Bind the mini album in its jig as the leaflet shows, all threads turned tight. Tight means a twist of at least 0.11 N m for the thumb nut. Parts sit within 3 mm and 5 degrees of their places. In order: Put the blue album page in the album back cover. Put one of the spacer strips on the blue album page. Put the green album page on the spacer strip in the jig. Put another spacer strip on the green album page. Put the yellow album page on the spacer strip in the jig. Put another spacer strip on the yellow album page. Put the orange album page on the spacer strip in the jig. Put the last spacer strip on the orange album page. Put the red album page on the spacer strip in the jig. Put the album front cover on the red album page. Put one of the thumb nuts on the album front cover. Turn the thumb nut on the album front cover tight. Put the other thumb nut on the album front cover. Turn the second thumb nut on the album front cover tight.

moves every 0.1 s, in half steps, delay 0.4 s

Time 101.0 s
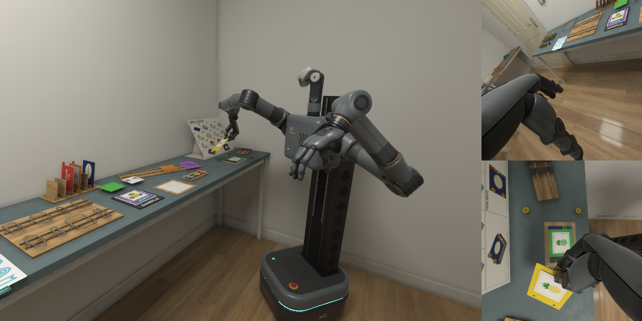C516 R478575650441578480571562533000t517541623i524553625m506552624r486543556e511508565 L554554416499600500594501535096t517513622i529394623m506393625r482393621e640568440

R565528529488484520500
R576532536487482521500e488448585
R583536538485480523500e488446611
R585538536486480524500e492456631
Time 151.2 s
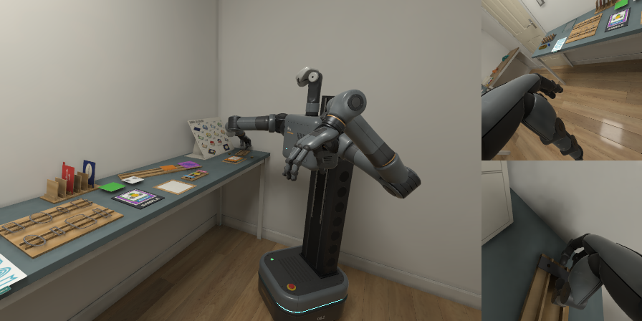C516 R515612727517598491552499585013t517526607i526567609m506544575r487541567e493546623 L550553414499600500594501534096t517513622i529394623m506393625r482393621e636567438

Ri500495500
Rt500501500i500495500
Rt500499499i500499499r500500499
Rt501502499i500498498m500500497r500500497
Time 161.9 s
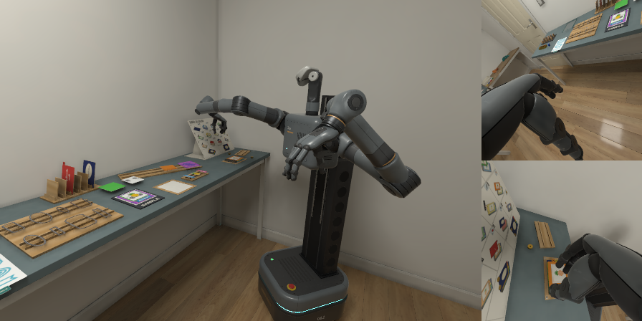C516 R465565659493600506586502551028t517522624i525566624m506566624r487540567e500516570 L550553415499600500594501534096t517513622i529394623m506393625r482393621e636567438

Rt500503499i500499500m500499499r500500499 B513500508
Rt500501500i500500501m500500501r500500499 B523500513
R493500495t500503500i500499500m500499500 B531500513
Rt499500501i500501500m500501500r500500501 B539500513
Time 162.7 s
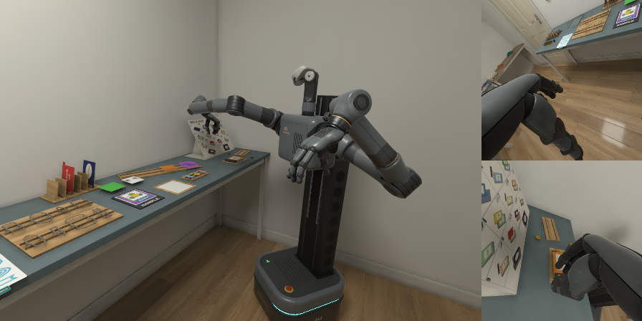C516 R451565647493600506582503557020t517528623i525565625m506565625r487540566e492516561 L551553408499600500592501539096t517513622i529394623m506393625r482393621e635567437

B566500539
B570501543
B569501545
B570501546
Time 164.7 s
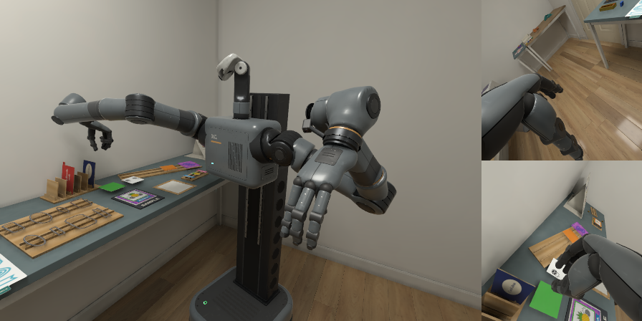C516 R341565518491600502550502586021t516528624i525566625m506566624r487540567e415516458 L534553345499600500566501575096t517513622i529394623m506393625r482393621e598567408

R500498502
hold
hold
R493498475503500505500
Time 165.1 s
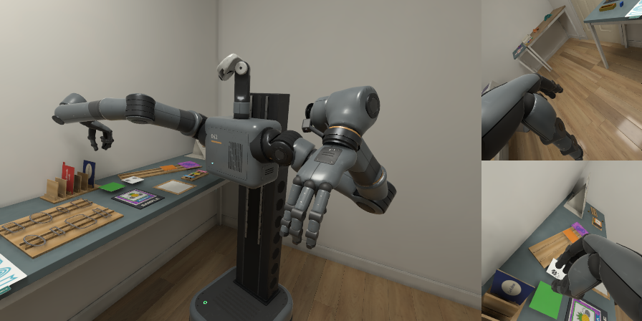C516 R341565518491600502550502586021t516528624i525566625m506566624r487540567e415516458 L533554345500600500566500575096t517513622i529394623m506393625r482393621e598567407

R486496450508502509500
R481494428511502512500e522520479
R477494419511502516500e524522479
R471498420511502516500e515524485
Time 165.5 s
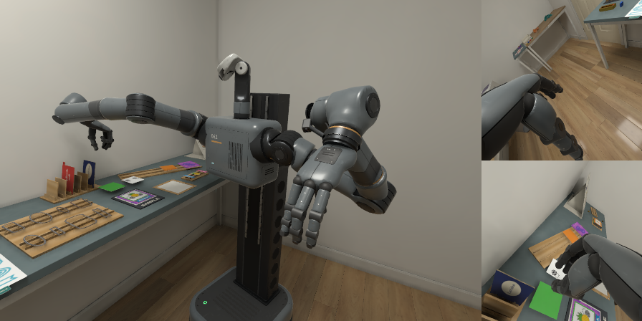C516 R341565518491600503550503586021t516528624i525566625m506566624r487540567e416517457 L533553345500600500566501575096t517513622i529394623m506393625r482393621e598567407

R464506434511502514500e499526494
R456518462508500509500e481526506
R452526494503500504500e463528518
R457526511e461532520
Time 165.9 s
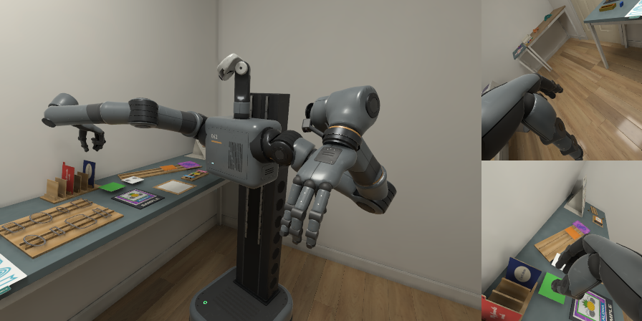C516 R337564505482598510551501586021t516528624i525566625m506566624r487540567e419520454 L533553345500600500566501575096t517513622i529394623m506393625r482393621e598567407

R468520513
R483510508
hold
hold
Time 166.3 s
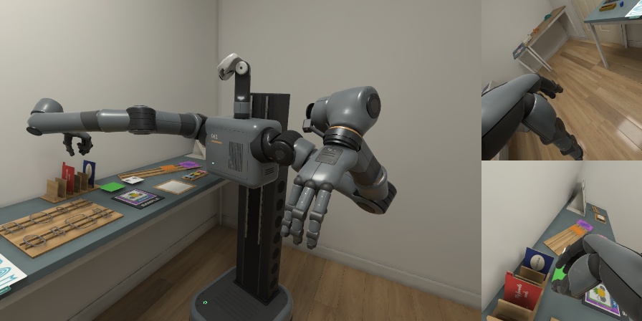C516 R326568496475596516552499586021t516528624i525566625m506566624r487540567e413528456 L533554345499600500566501575096t517513622i529394623m506393625r482393621e598567408

R500500500
R498502502t500504500i500497500m500498500
R487512509500498500500t500505500i500495500m500496500
R475524515m500496500
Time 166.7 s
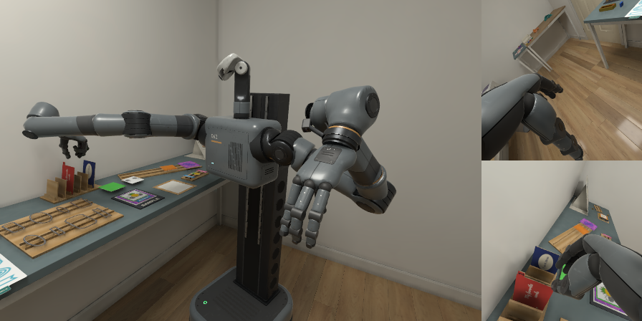C516 R323570498475596516552499586021t516528624i525566625m506566624r487540567e411529458 L533553345500600500566501575096t517513622i529394623m506393625r482393621e598567408

R469532517498498500500t500503499i500499500m500499500
R470536514498496500500t501507498i500497499m500498499r500500498e479528517
R479538506t501500500i500499500m500498500r500500499e486530511
R485540499t500498500
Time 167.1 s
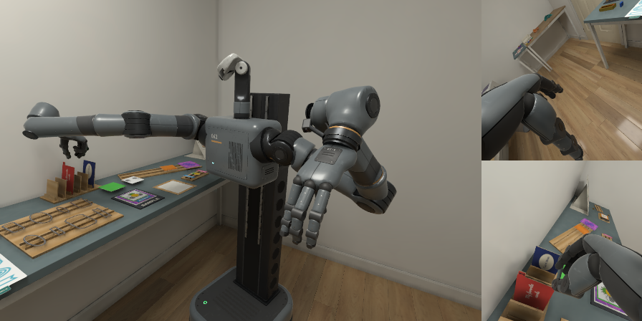C516 R322571499475596515551499586015t517532624i525562625m506563624r487540567e409531459 L533554345499600500566501575096t517513622i529394623m506393625r482393621e598567408

R491534496r500500501
R493526497
R495514497
hold
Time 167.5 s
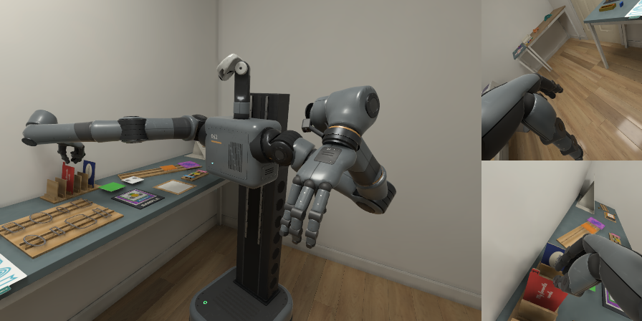C516 R316579501475596514550500587009t517535623i525560624m506561624r487540566e404537463 L533554345500600500566501575096t517513622i529394623m506393625r482393621e598567407

hold
hold
Rt500504500i500495500m500496500
hold
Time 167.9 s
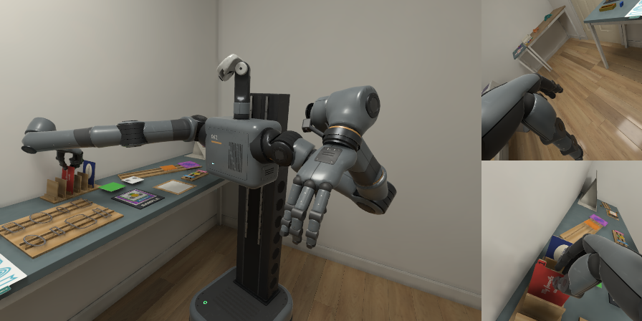C516 R315584500474596514549500587011t517533623i525560625m506560624r487540567e404539463 L533553345500600500566501575096t517513622i529394623m506393625r482393621e598567407

Ri499494499m500495500
Rt500503500i499494499m500495500
Rt500503500i500496500m500495500
Rt500501500i500499500
Rt501513495i500495497m500495496r500500499
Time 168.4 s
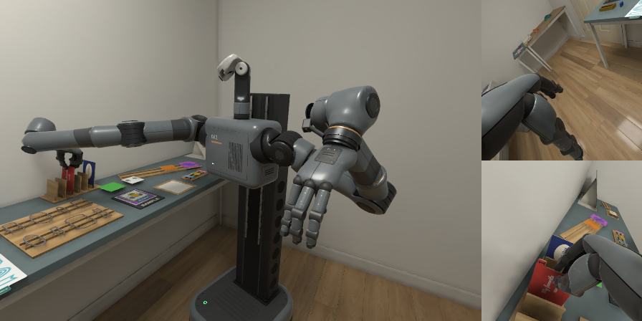C516 R315584500474596514549500587005t517536623i524557625m506557624r487540567e404539463 L533553345500600500566501575096t517513622i529394623m506393625r482393621e598567407

Rt503527487i499487493m500489492r500500497
Rt506536479i499482490m500484489
Rt506534481r500500497
Ri498481491r500500497
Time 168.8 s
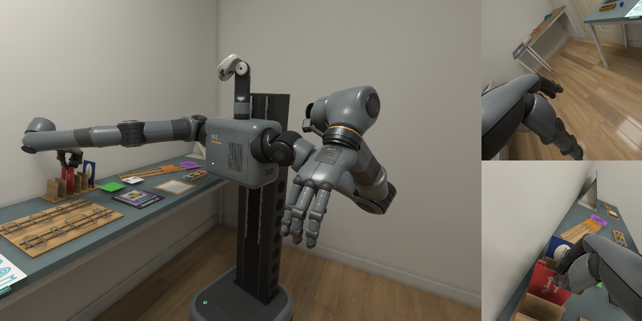C516 R315584500474596514549500587000t517537624i524553625m506553625r487540567e404539463 L533554345500600500566501575096t517513622i529394623m506393625r482393621e598567407

Rm500483490r500500497
Rr500500497
hold
Rr500501497
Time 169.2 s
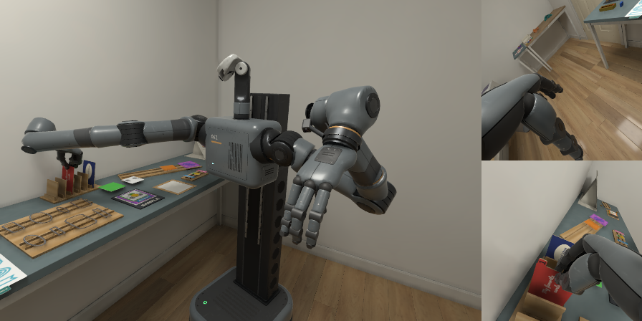C516 R315584500474596514549500587000t517541622i524553624m506552623r487540564e404539463 L533554345500600500566501575096t517513622i529394623m506393625r482393621e598567407

hold
R510496498
R525486493r500501498
R544474485
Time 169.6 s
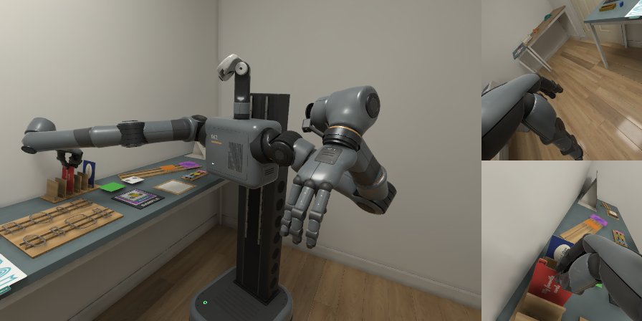C516 R315584500474596514549500587000t517541622i524552624m506552623r487540560e404539463 L533554345500600500566501575096t517513622i529394623m506393625r482393621e598567407

R561462479
R574456475e572476451
R584452473e578470453
R583458485494500499500e576452464
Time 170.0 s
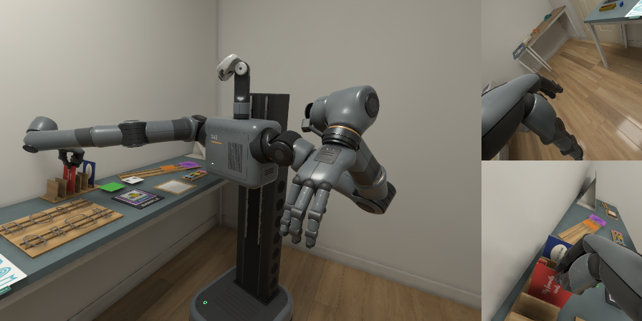C516 R320581499474596514549500587000t517541622i524552624m506552623r487542557e409537459 L533553345500600500566500575096t517513622i529394623m506393625r482393621e598567407

R569472510481498498500e557458478
R552486536473496497500e529456494
R531502553467496497500e506442509
R520510559464496495500e486436521
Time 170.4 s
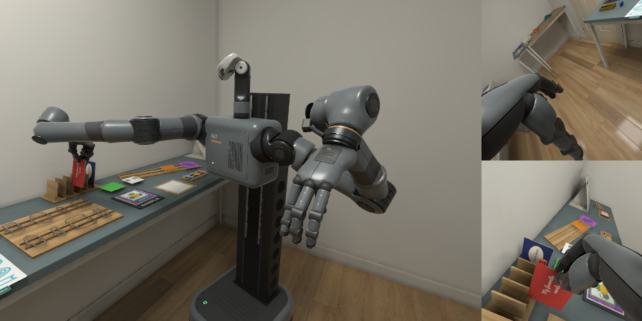C516 R335573494474596513549501587000t517541622i524552624m506552623r486542556e421533451 L533554345500600500566500575096t517513622i529394623m506393625r482393621e598567408

R518512560464494495500e475438530
R519512562465494497500e468442535
R519510561465496497500e464444542
R518510560465496497500e457454548
